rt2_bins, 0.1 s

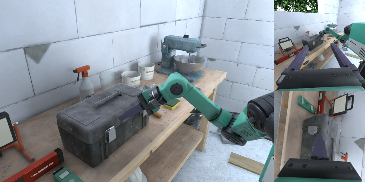R 427 -445 197, 78 -17 -60, 48 -44 76, 0. L 398 113 370, -6 -100 -7, -100 6 2, 80. Camera 455 165 600, -12 -89 -44, -99 12 1

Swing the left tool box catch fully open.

0 130 129 128 128 128 128 255 128 128 128 128 128 128 0
